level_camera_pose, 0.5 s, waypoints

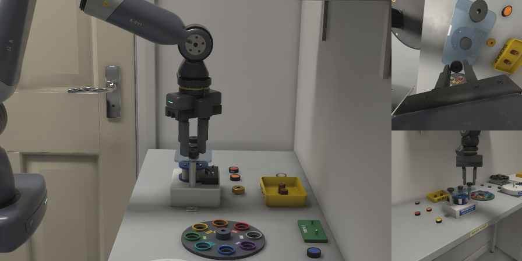R -2 361 1184, -1 100 0, 82 1 57, 33. Camera 1340, 0 26 97, 100 -1 0
R499590546499600500582501557033

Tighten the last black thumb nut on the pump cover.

R499590546499600500562501578024
